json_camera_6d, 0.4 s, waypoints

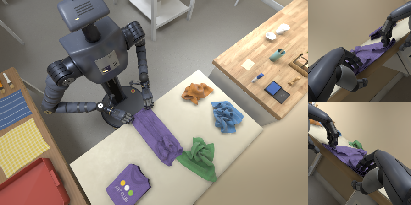R -170 115 1073, 61 47 64, 70 7 -71, 34, tips 15 23 124, 21 72 126, 4 71 125, -13 72 122, -28 74 109. L -62 34 1108, 4 89 45, -20 -44 88, 34, tips 15 -22 124, 21 -72 125, 4 -72 126, -13 -72 122, -27 -74 109. Base. Camera 1839, 2 -38 -92
{"right": {"position": [-0.170, 0.115, 1.073], "rotation": [0.380, -0.879, 0.287, 0.698, 0.069, -0.712], "gripper": 0.034, "thumb": [0.015, 0.023, 0.124], "index": [0.021, 0.072, 0.126], "middle": [0.004, 0.071, 0.125], "ring": [-0.013, 0.072, 0.122], "little": [-0.028, 0.074, 0.109]}, "left": {"position": [-0.062, 0.034, 1.108], "rotation": [-0.979, 0.126, -0.160, -0.200, -0.439, 0.876], "gripper": 0.034, "thumb": [0.015, -0.022, 0.124], "index": [0.021, -0.072, 0.125], "middle": [0.004, -0.072, 0.126], "ring": [-0.013, -0.072, 0.122], "little": [-0.027, -0.074, 0.109]}, "base": [0.000, 0.000, 0.000]}

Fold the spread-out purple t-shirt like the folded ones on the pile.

{"right": {"position": [-0.170, 0.116, 1.077], "rotation": [0.380, -0.880, 0.285, 0.698, 0.071, -0.712], "gripper": 0.034, "thumb": [0.015, 0.022, 0.125], "index": [0.021, 0.072, 0.126], "middle": [0.004, 0.072, 0.126], "ring": [-0.013, 0.072, 0.122], "little": [-0.028, 0.074, 0.109]}, "left": {"position": [-0.062, 0.035, 1.111], "rotation": [-0.979, 0.126, -0.160, -0.200, -0.440, 0.876], "gripper": 0.034, "thumb": [0.015, -0.022, 0.124], "index": [0.021, -0.072, 0.125], "middle": [0.004, -0.071, 0.125], "ring": [-0.013, -0.072, 0.122], "little": [-0.027, -0.074, 0.109]}, "base": [0.000, 0.000, 0.000]}
